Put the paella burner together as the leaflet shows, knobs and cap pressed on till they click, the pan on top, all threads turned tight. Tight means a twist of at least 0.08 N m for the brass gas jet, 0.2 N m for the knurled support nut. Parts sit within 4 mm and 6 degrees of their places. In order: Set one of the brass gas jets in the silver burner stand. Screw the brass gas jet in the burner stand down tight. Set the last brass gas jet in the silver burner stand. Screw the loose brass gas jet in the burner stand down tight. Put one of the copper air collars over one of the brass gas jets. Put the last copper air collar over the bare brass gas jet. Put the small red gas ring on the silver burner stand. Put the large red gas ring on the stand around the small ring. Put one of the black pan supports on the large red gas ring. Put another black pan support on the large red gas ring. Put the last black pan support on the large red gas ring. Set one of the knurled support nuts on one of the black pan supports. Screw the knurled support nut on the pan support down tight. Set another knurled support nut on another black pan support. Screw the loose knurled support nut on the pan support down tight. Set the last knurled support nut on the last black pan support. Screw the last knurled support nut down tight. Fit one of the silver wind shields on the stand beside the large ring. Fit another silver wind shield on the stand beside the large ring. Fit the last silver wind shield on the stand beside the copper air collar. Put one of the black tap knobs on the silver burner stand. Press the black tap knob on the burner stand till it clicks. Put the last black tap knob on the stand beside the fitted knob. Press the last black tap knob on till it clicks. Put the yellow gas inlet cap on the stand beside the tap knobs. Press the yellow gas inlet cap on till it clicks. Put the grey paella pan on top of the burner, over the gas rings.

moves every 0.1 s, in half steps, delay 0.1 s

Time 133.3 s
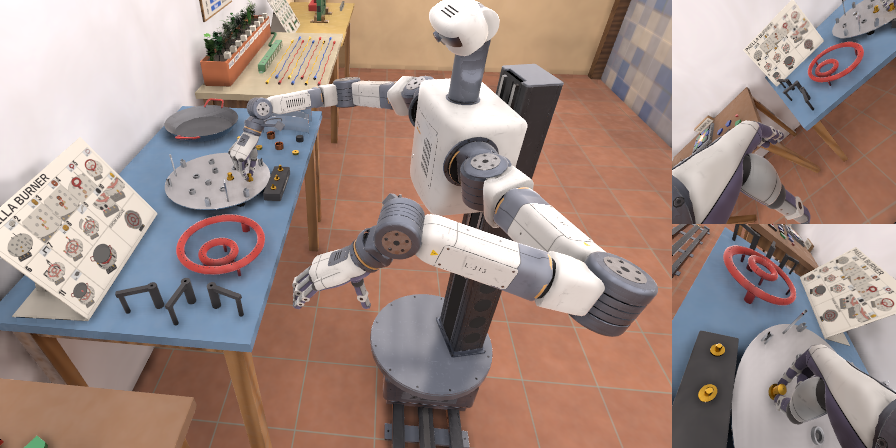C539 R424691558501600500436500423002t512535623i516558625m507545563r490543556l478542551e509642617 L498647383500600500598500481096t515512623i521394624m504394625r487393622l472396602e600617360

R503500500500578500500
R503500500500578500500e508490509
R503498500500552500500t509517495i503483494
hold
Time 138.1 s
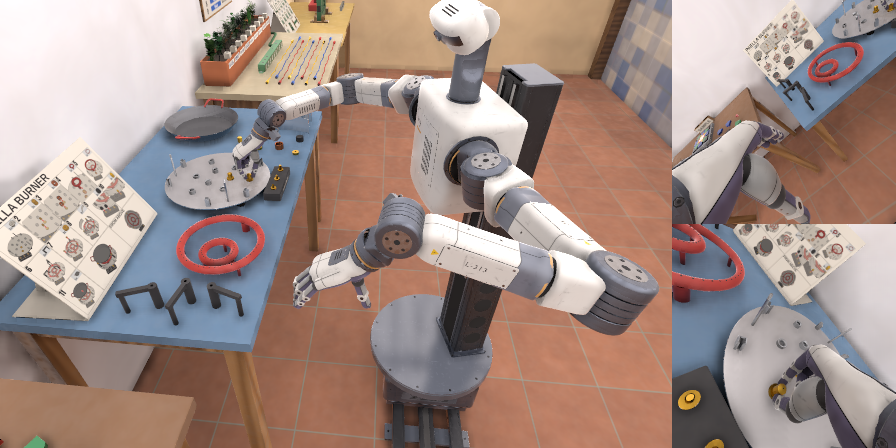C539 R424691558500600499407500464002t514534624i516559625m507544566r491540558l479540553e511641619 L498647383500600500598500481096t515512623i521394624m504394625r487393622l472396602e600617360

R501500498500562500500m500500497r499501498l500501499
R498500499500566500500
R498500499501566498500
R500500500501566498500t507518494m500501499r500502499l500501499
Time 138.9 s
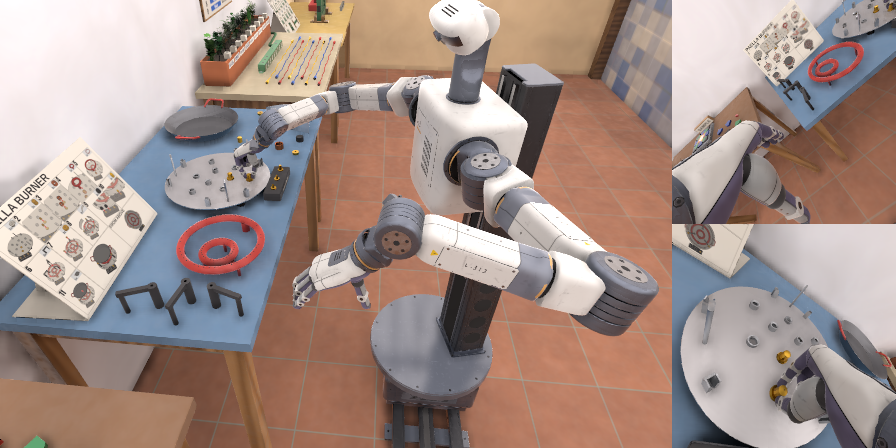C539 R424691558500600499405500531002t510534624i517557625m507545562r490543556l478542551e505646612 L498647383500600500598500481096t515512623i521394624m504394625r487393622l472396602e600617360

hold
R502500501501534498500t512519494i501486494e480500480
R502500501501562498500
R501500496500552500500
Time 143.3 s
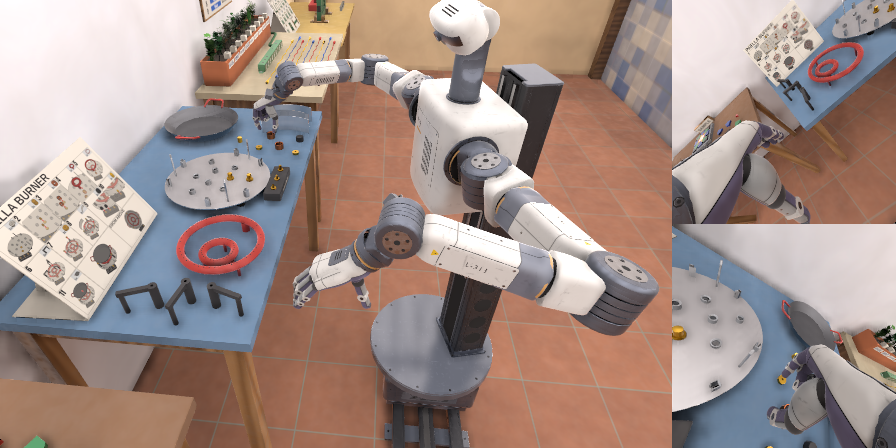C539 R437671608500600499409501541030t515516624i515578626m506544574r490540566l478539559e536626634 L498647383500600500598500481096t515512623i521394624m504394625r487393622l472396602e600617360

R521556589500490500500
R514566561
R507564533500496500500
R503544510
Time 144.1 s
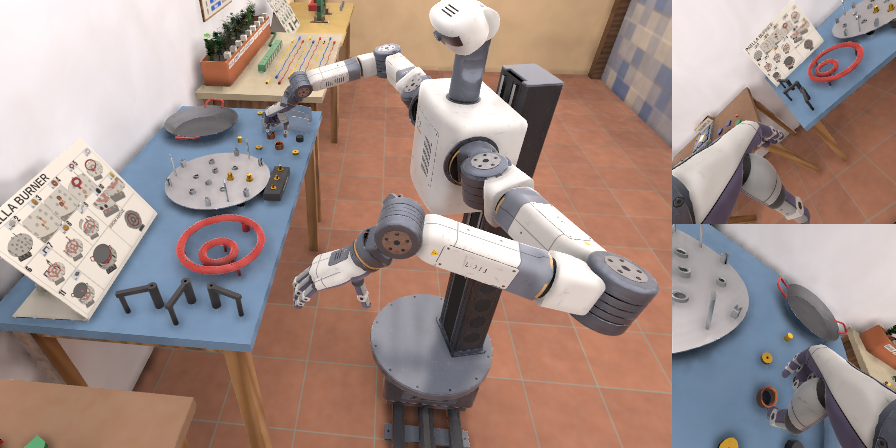C539 R441686624501600499406501535030t515516624i515578626m506544574r490540566l478539559e543623636 L498647383500600500598500481096t515512623i521394624m504394625r487393622l472396602e600617360

R503534502
R505546504502500501500
R500542503
R500538500
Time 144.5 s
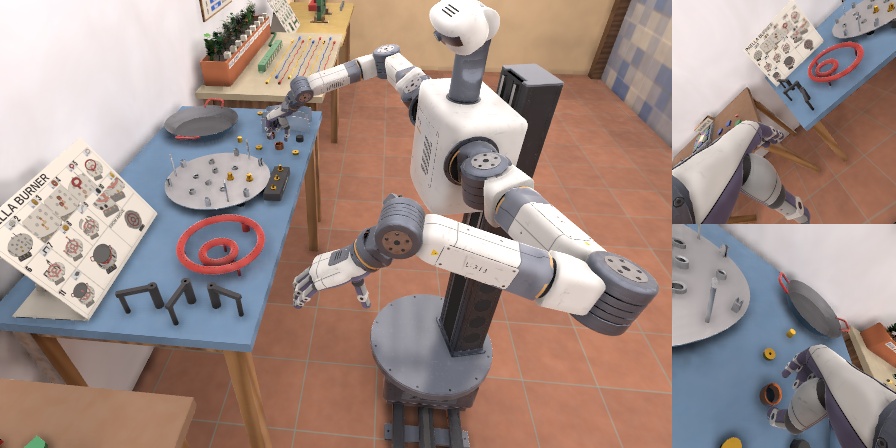C539 R441692625500600500406500535030t515516624i515578626m506544574r490540566l478539559e543624636 L498647383500600500598500481096t515512623i521394624m504394625r487393622l472396602e600617360

R500526500
R500514500
hold
hold
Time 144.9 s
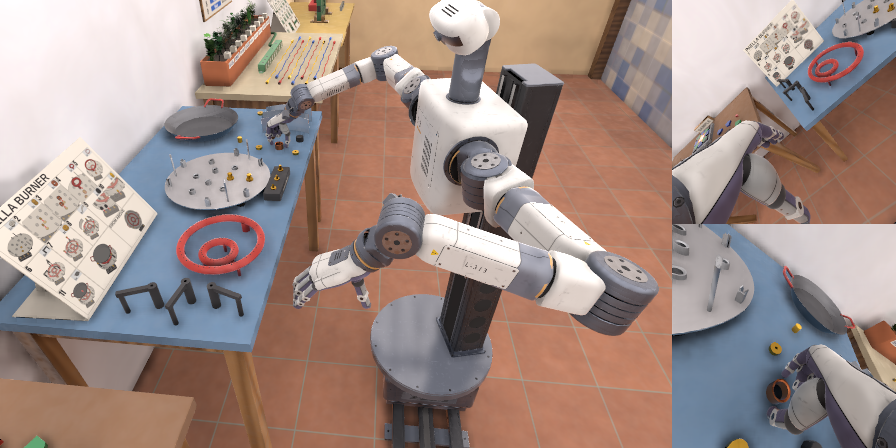C539 R441697624500600500406500535030t515516624i515578626m506544574r490540566l478539559e542625636 L498647383500600500598500481096t515512623i521394624m504394625r487393622l472396602e600617360

hold
Rt500505500i500495500
hold
Rt500505500i500495500
Rt500504500i500494500
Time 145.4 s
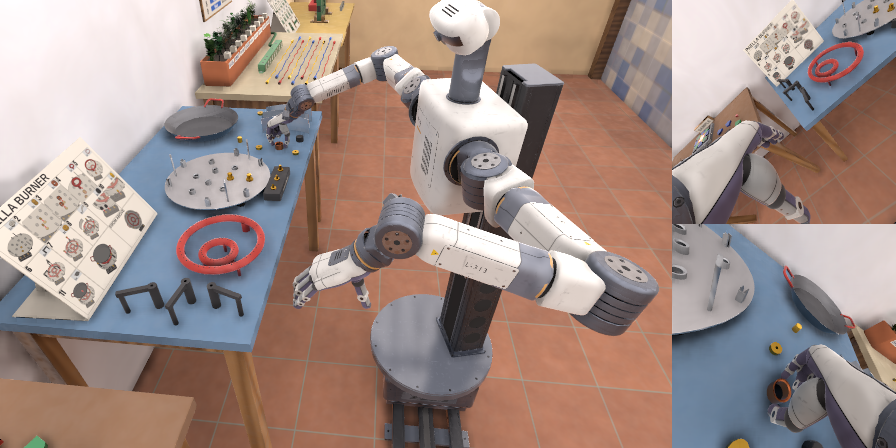C539 R441697624500600500406500535024t515520624i515574626m506544574r490540566l478539559e542625636 L498647383500600500598500481096t515512623i521394624m504394625r487393622l472396602e600617360

Rt500504500i500494500
Ri500494500
Rt500504500i500494500
Rt500502500i500496499
Rt501507499i501492498m500500498r500500498l500500499
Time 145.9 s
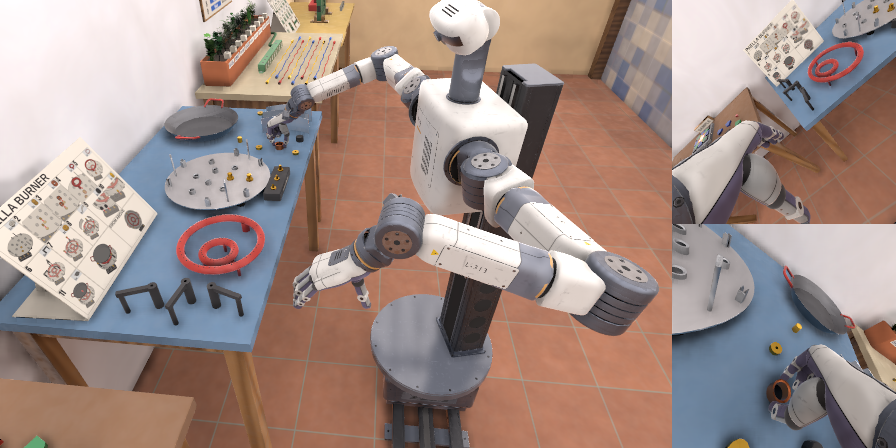C539 R441697624500600500406500535018t515523625i515568626m506544574r490540566l478539559e542625636 L498647383500600500598500481096t515512623i521394624m504394625r487393622l472396602e600617360

Rt501513497i502487496m500500497r500500497l501500497
Rt501515496i502486496m500500497
Rt501516496i502485496m500500497r500500497l501501497
Rm500500497r500500497
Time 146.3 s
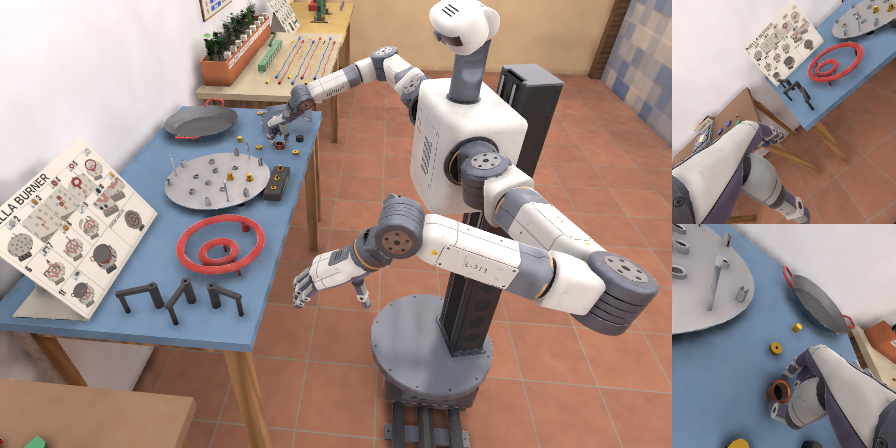C539 R441697624500600500406500535017t515524624i516567625m506544571r490540563l479539557e542625636 L498647383500600500598500481096t515512623i521394624m504394625r487393622l472396602e600617360

Rm500500497r500500497l500500498
Rm500500497r500500497l500500498
R500494500
R500470497i501485496m500500497r500501497l500501498
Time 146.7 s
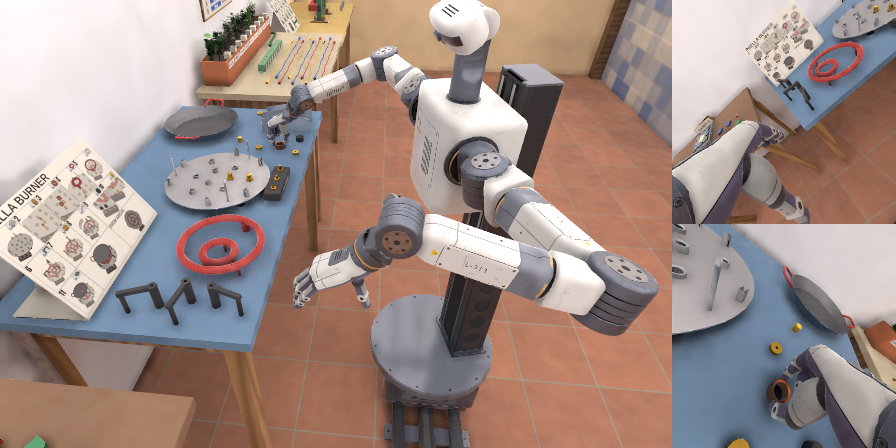C539 R441697624500600500406500535017t515524624i516567625m506544567r490540560l479540554e542625636 L498647383500600500598500481096t515512623i521394624m504394625r487393622l472396602e600617360

R497442490
R491420468500496500500m500500497l500501498
R486412442500492500500m500501498r499501499
R479422419500490500500
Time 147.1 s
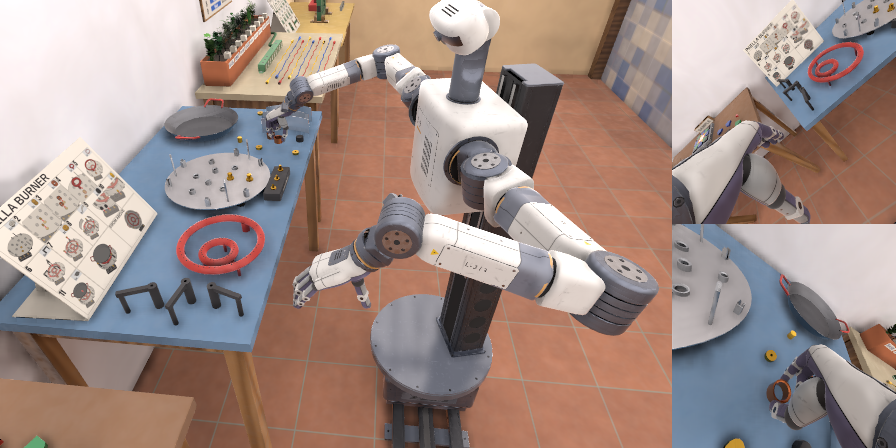C539 R440685620500600500406500534017t515524624i515567625m506544564r491541557l478541552e542623636 L498647383500600500598500481096t515512623i521394624m504394625r487393622l472396602e600617360

R477440405500490500500
R473458394498488499500m500500499r500502499e443526482
R472468391498488499500
R472472388500488500500
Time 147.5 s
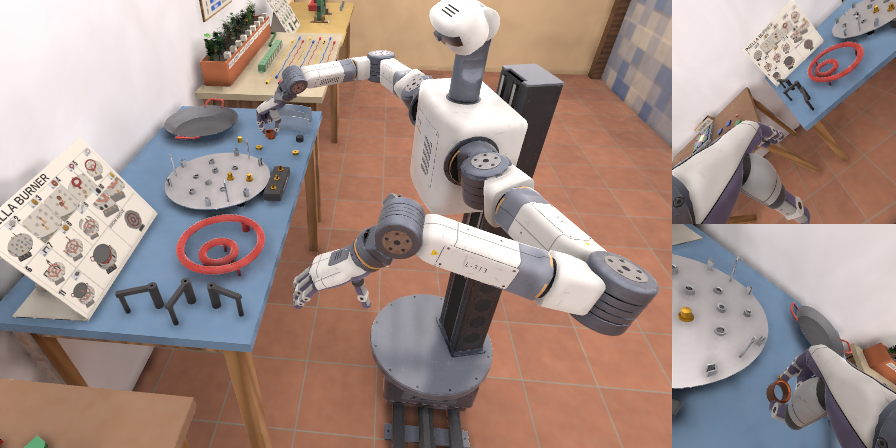C539 R434673598500600500403500526017t515524624i515567625m506545563r490543556l478541551e531628632 L498647383500600500598500481096t515512623i521394624m504394625r487393622l472396602e600617360

R472476388500488500500
R472480388500486500500
R472486388500486500500
R474504389500488500500
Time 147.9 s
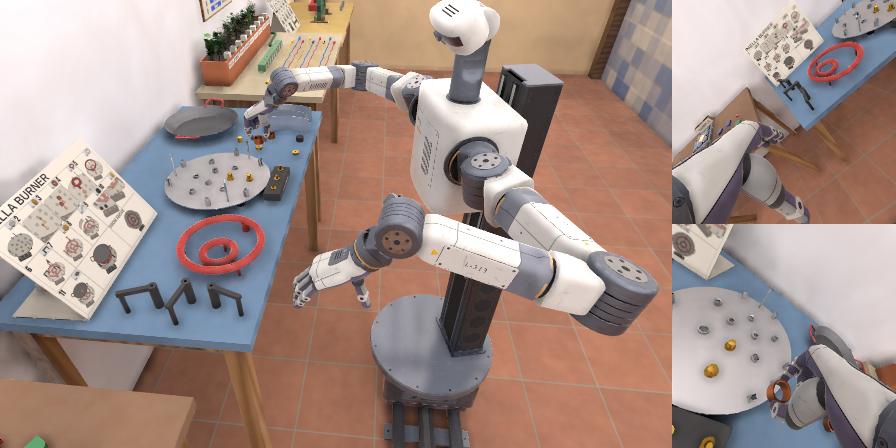C539 R428669575500600500401500517017t515524624i515567625m506545562r490543556l478541551e516635624 L498647383500600500598500481096t515512623i521394624m504394625r487393622l472396602e600617360

R474524395500488500500e436526446
R481558420500490500500e459530458
R486580449e479530474
R497580478
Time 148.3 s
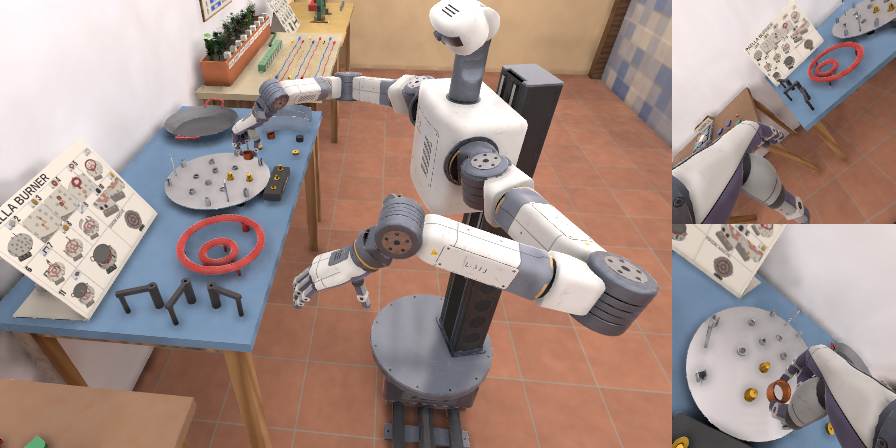C539 R424676559500600500401500510017t515524624i515567625m506545562r490543556l478541551e506641615 L498647383500600500598500481096t515512623i521394624m504394625r487393622l472396602e600617360

R500560493t500515497
R500530500
R500512500
R500500500
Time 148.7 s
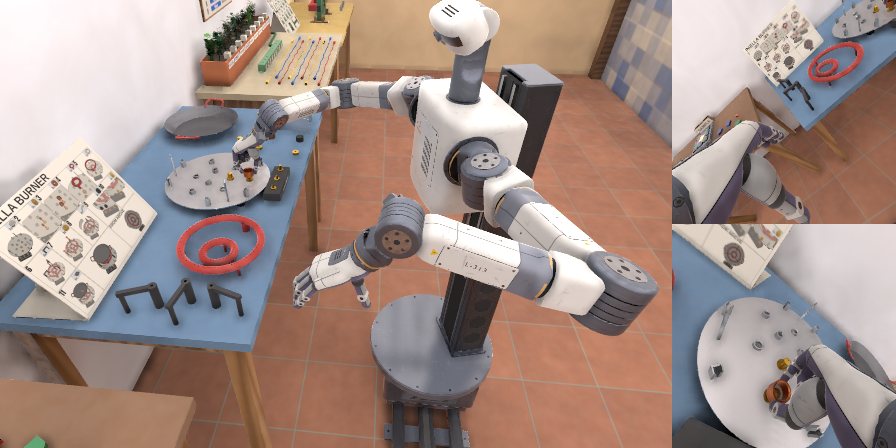C539 R423687557500600500401500510017t515524624i515567625m506545562r490543556l478541551e507643615 L498647383500600500598500481096t515512623i521394624m504394625r487393622l472396602e600617360

hold
hold
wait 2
R501504498
R501508498
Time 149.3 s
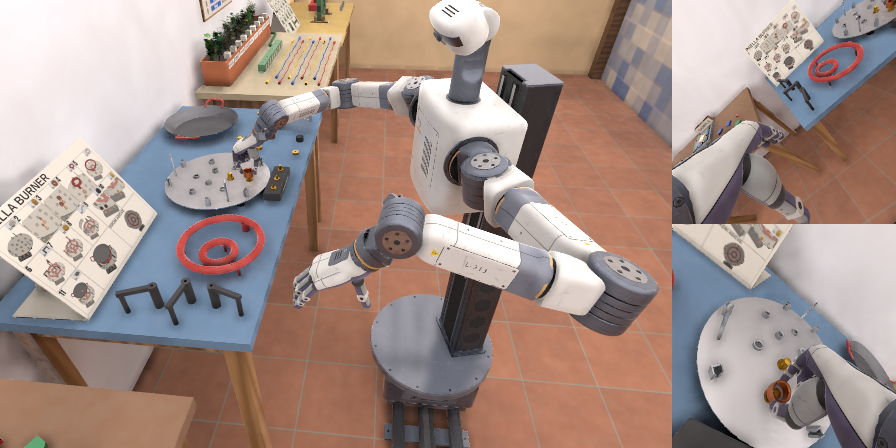C539 R423687557500600500401500510017t515524624i515567625m506545562r490543556l478541551e507643615 L498647383500600500598500481096t515512623i521394624m504394625r487393622l472396602e600617360

R503510500
R502510501
R500508500
R500508500
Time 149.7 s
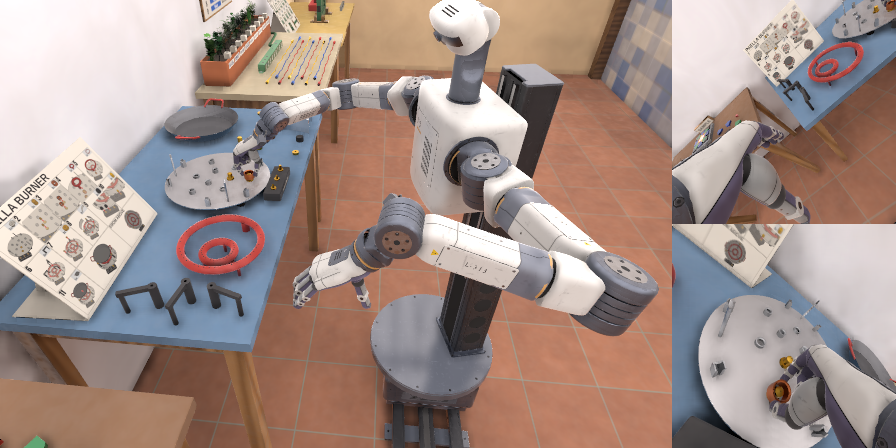C539 R424689557500600500401500510017t515524624i515567625m506545562r490543556l478541551e507644615 L498647383500600500598500481096t515512623i521394624m504394625r487393622l472396602e600617360

R498506499
R500508500
R500508500
R501510498
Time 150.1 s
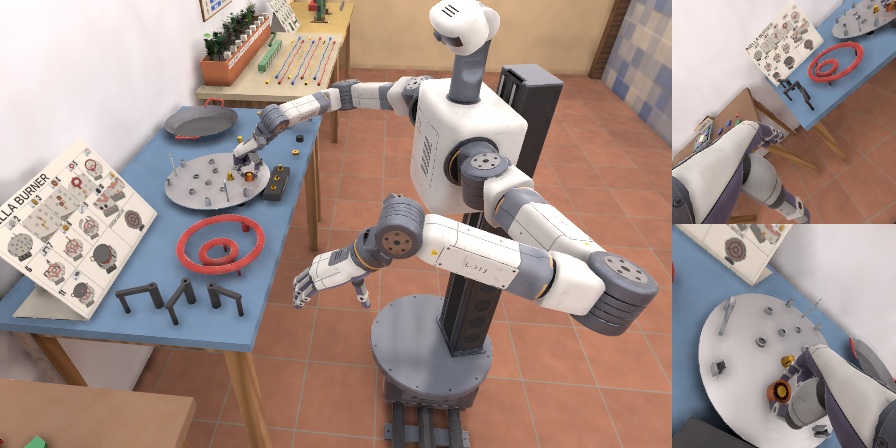C539 R424690557500600500401500510017t515524624i515567625m506545562r490543556l478541551e507645615 L498647383500600500598500481096t515512623i521394624m504394625r487393622l472396602e600617360

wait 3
Rt500507498i501492498
Rt500501500i500499500
Rt500498500i500502500
Rt500496500i500504500
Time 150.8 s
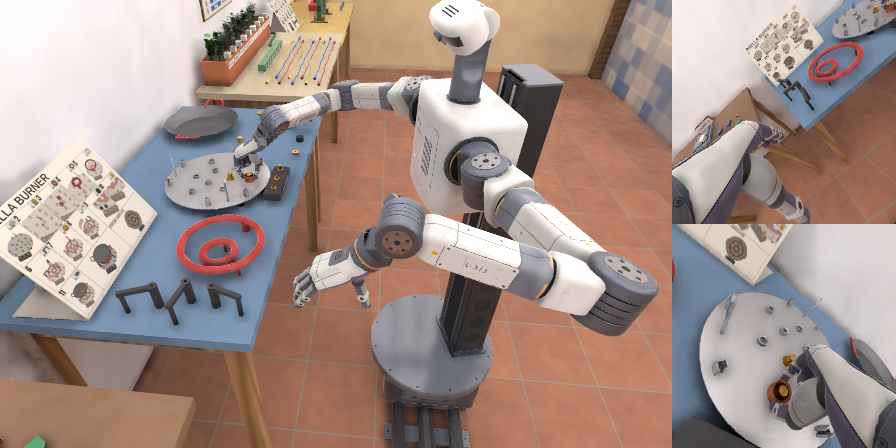C539 R424691557500600500401500510020t514522625i514569626m506545562r490543556l478541551e507645615 L498647383500600500598500481096t515512623i521394624m504394625r487393622l472396602e600617360

Rt500493500i500508500m500499503r500499502l500499502
Rm500499507r500500504l500499504
Rt500498500i500504500m500498507r500499503l500499503
Rt501500500m500500506r500498506l501499505
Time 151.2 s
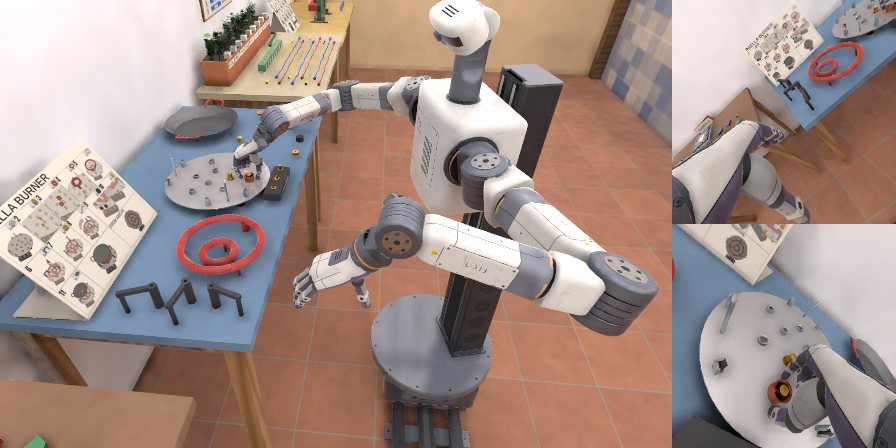C539 R424691557500600500401500510028t514517624i514576626m506543569r490542560l478540555e507645615 L498647383500600500598500481096t515512623i521394624m504394625r487393622l472396602e600617360

Rt501501500m500500505r500498505
Rr500499505l501499504
Rm500500503r500500502l500500502
Rr500500502
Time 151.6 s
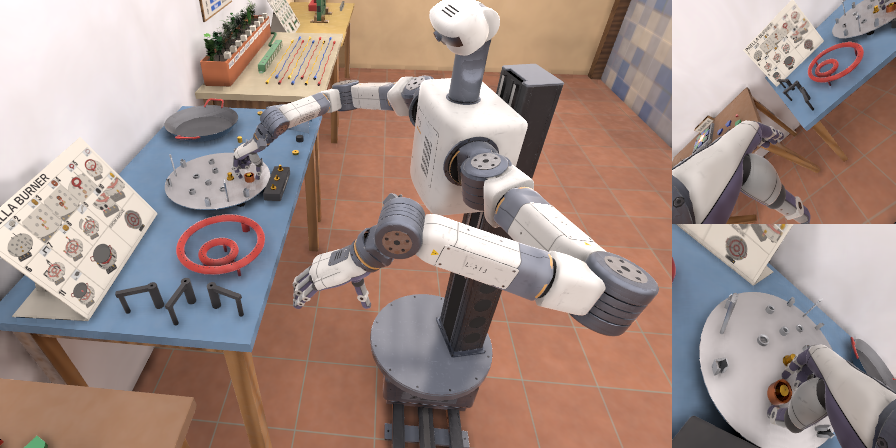C539 R424691557500600500401500510027t515518624i515576626m506543574r490540566l479539559e507645615 L498647383500600500598500481096t515512623i521394624m504394625r487393622l472396602e600617360

hold
R499496502t500498500i501502500
R499470502
R500440503t500498500i500502500
R500410513500496500500
R503400530500494497500
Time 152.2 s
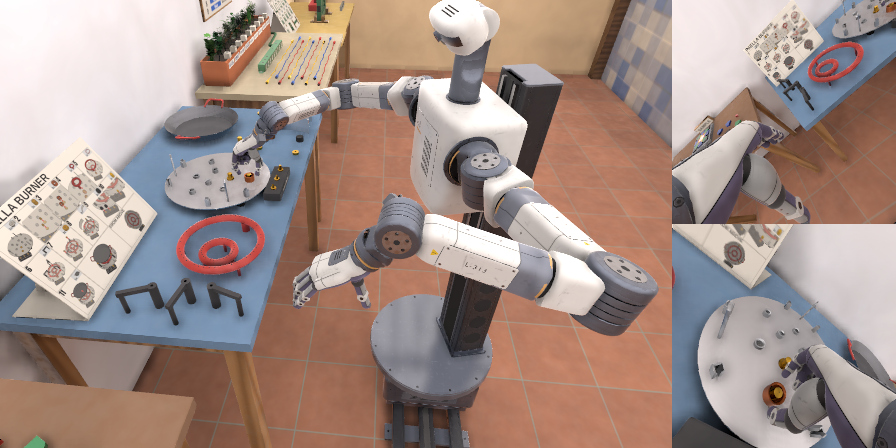C539 R424681558500600500400500509030t515516624i515578626m506543574r490540566l479539559e507642616 L498647383500600500598500481096t515512623i521394624m504394625r487393622l472396602e600617360

R504408561500490500500
R506432588500486500500
R506458608500482500500e561464552
R506476615498480499500e562464547
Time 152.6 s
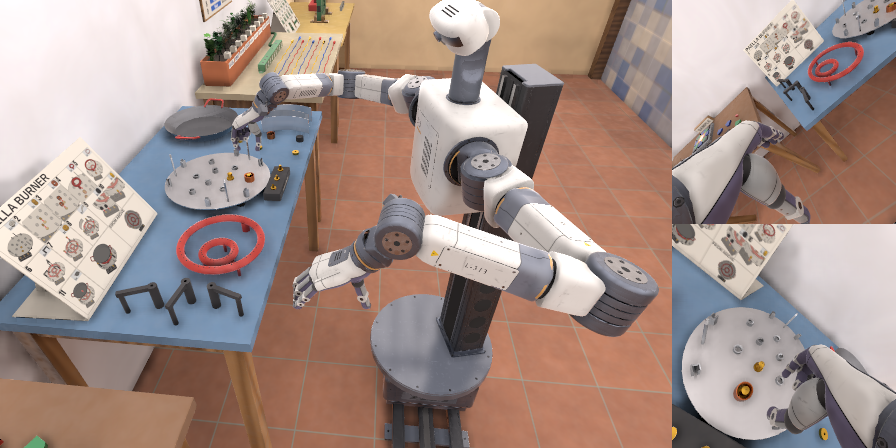C539 R425666574500600500400500500030t515516624i515578626m506543574r490540566l479539559e515634623 L498647383500600500598500481096t515512623i521394624m504394625r487393622l472396602e600617360

R505490619500480500500
R506496620500480500500
R506498620500480500500
R506498620500480500500
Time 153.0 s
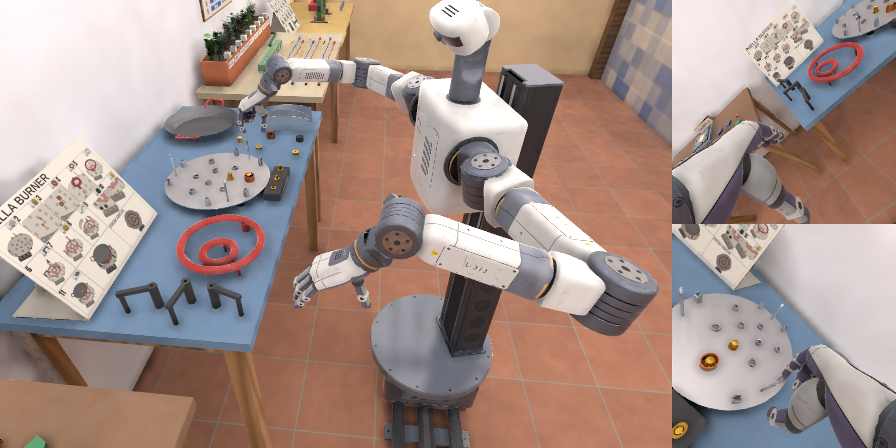C539 R427664595500600500401500488030t515516624i515578626m506543574r490540566l479539559e527629631 L498647383500600500598500481096t515512623i521394624m504394625r487393622l472396602e600617360

R506500620500480500500
R506498620500478500500
R508502619500478500500
R506510618502480501500
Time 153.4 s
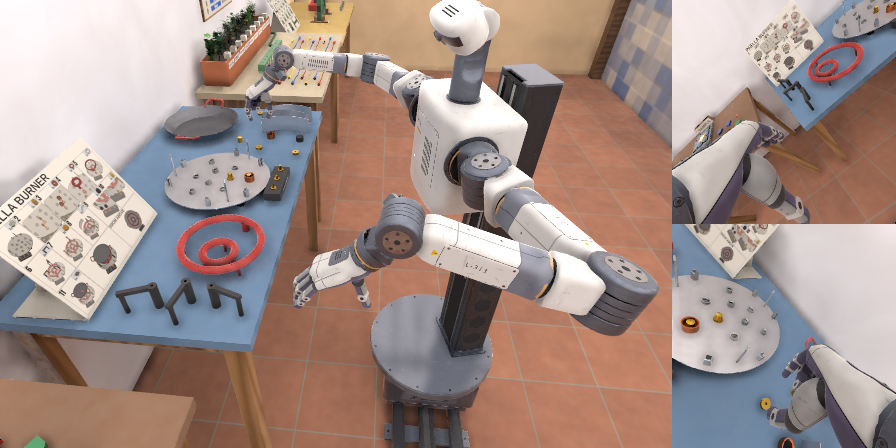C539 R428664620501600499404500473030t515516624i515578626m506543574r490540566l479539559e532627633 L498647383500600500598500481096t515512623i521394624m504394625r487393622l472396602e600617360

R505526612502480501500
R505546602503482500500
R503572578501486498500
R503590552501490498500
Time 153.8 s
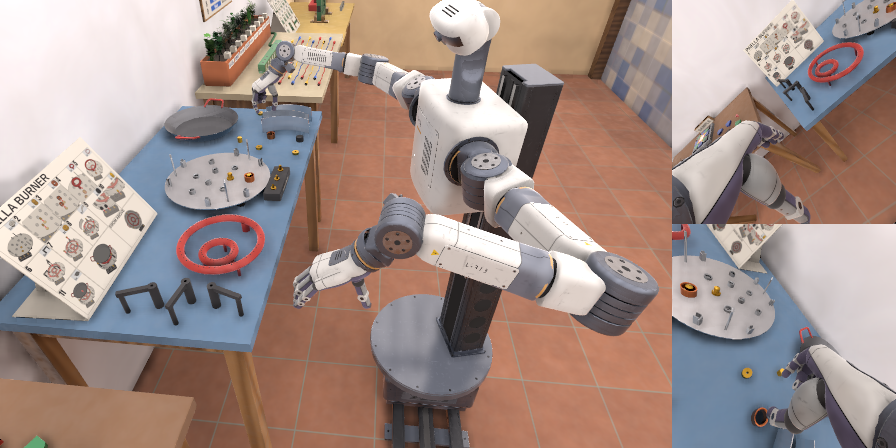C539 R430673643501600499408500460030t515516624i515578626m506543574r490540566l479539559e528630631 L498647383500600500598500481096t515512623i521394624m504394625r487393622l472396602e600617360

R501582526
R501562508e498512496
R500532500e501502498
hold
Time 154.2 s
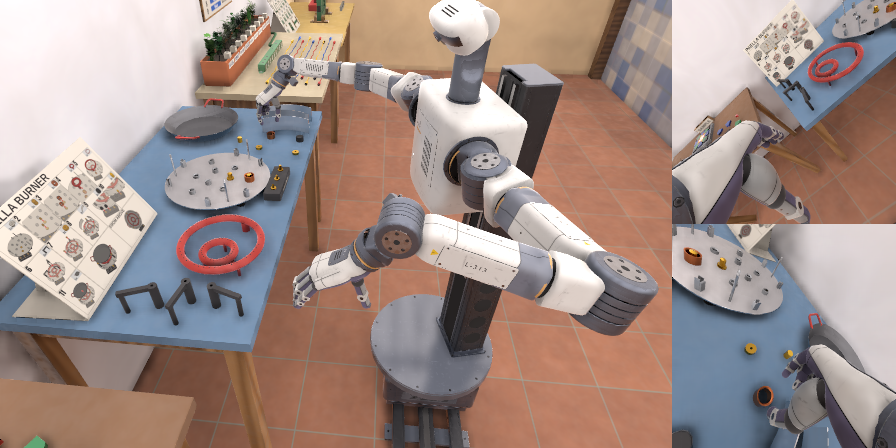C539 R430686647501600500409501458030t515516624i515578626m506543574r490540566l479539559e526634630 L498647383500600500598500481096t515512623i521394624m504394625r487393622l472396602e600617360

hold
hold
R501516498502500501500
R500534497
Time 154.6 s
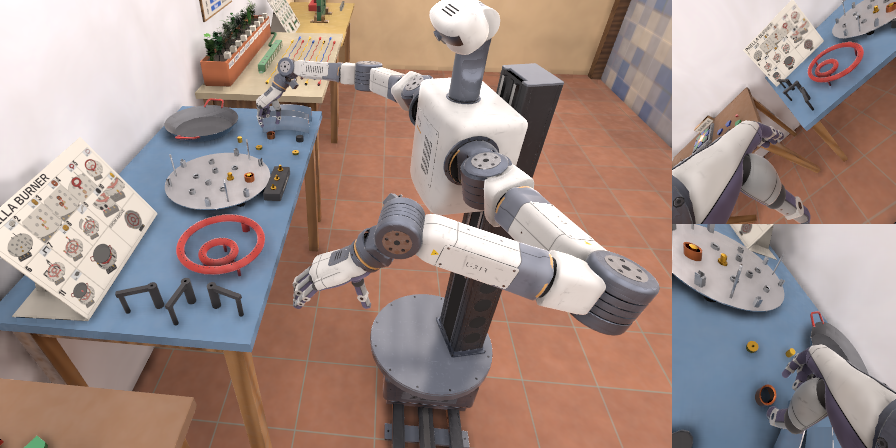C539 R430687647500600500409501458030t515516624i515578626m506543574r490540566l479539559e526634630 L498647383500600500598500481096t515512623i521394624m504394625r487393622l472396602e600617360

R500544497
R498544499499502502500
R500536500
R500526500
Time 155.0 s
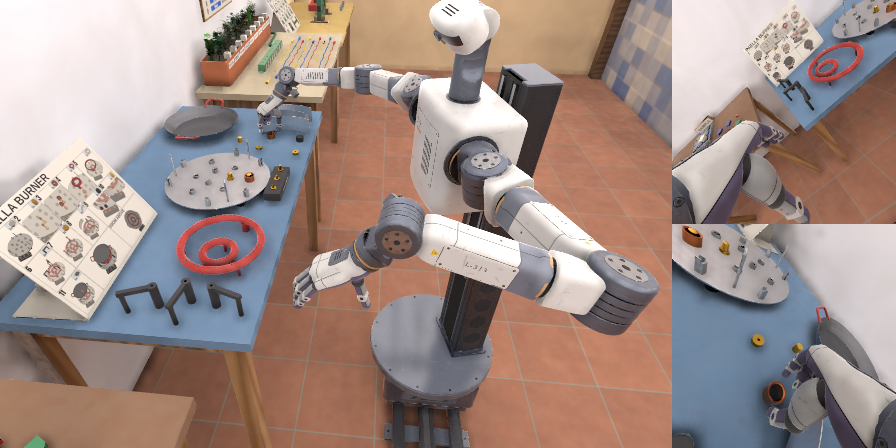C539 R430695646500600500409500459030t515516624i515578626m506543574r490540566l479539559e526637629 L498647383500600500598500481096t515512623i521394624m504394625r487393622l472396602e600617360

R500514500
hold
R500500500
hold
hold
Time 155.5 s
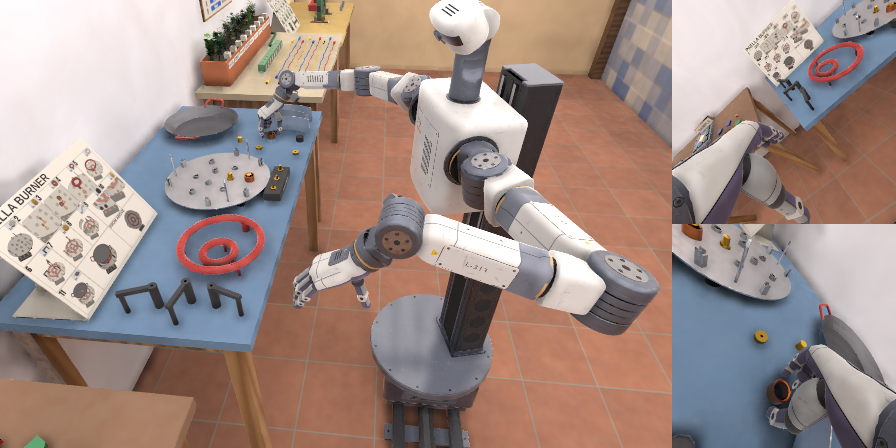C539 R430697646500600500409500459030t515516624i515578626m506543574r490540566l479539559e526637629 L498647383500600500598500481096t515512623i521394624m504394625r487393622l472396602e600617360

hold
Rt500506500i500495500
hold
Ri500494500
Rt500504500i500494500
Rt500504500i500494500
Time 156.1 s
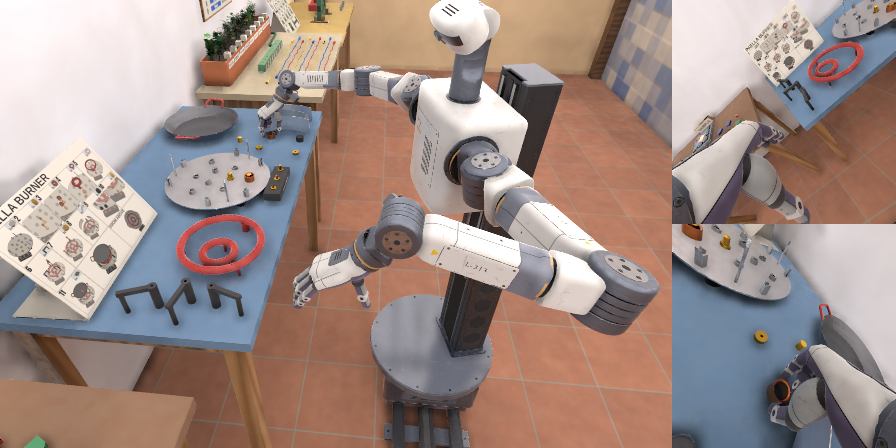C539 R430697646500600500409500459022t515521625i515573626m506543574r490540566l479539559e526637629 L498647383500600500598500481096t515512623i521394624m504394625r487393622l472396602e600617360

Rt500504500i500494500
Rt500505500i500499500
Rt500504499i501494499m500500499r500500499
Rt501510498i502489497m500500497r500500497l500500498
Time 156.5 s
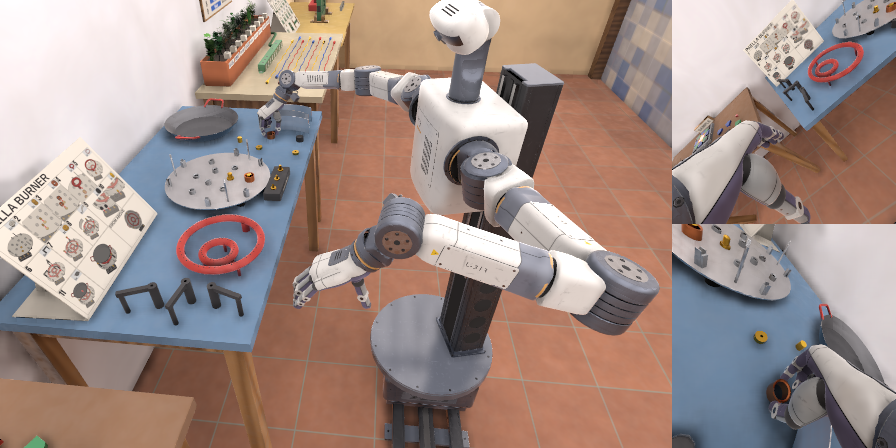C539 R430697646500600500409500459018t515524625i515570626m506543574r490540566l479539559e526637629 L498647383500600500598500481096t515512623i521394624m504394625r487393622l472396602e600617360

Rt501513496i502484495l501500497
Rt501514496i502485496m500500497r500500497
Rt501515496m500500497r500500497l501501498
Rm500500497r500500497l501500498
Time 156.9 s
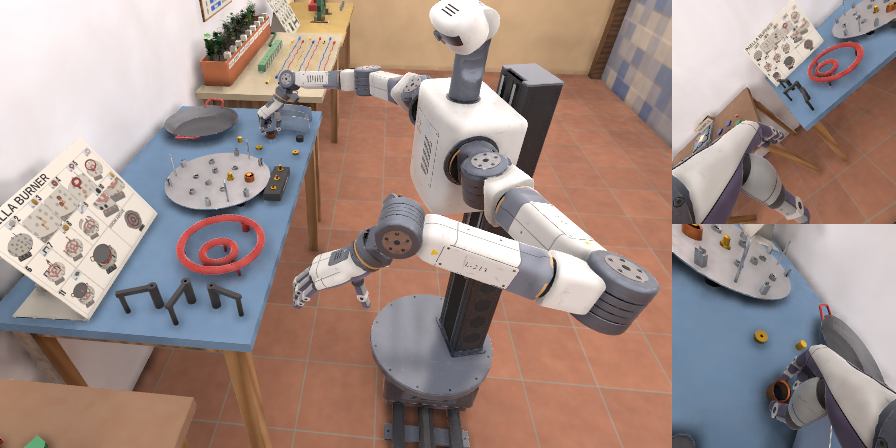C539 R430697646500600500409500459016t515524624i516567625m507543571r490540563l479539557e526637629 L498647383500600500598500481096t515512623i521394624m504394625r487393622l472396602e600617360

Rm500500497r500500497l500500498
hold
Ri501485496m500500497r500501497l500500498
R500484500
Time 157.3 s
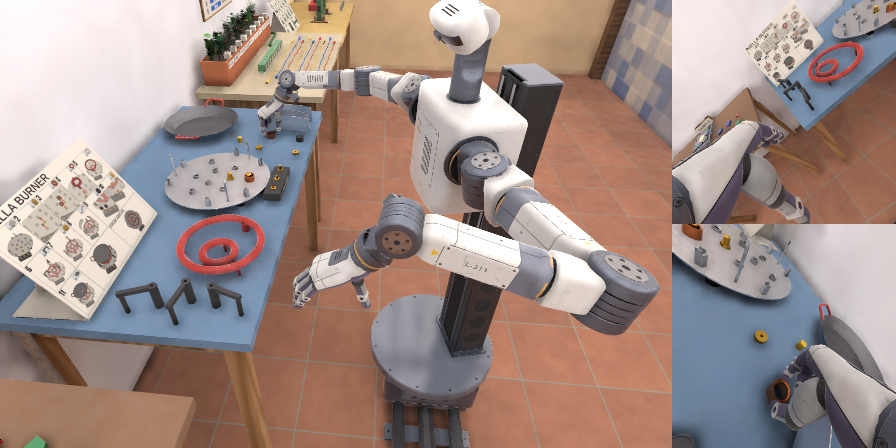C539 R430697646500600500409500459016t515524624i515568625m507543566r490541559l479540554e526637629 L498647383500600500598500481096t515512623i521394624m504394625r487393622l472396602e600617360

R500456500m500500497r500501498l500501498
R500422500
R501398498m500501498r499501498l500501499
R498388489
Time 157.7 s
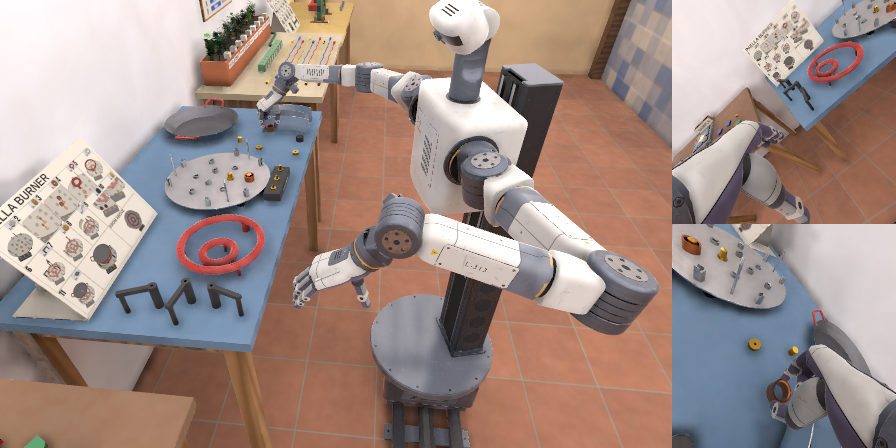C539 R430681646499600500409500459017t515524624i515568625m507544564r490542557l478541552e527633630 L498647383500600500598500481096t515512623i521394624m504394625r487393622l472396602e600617360

R491392468
R485410441m500501499r500502499l500501499
R480434414
R475462398e488494496
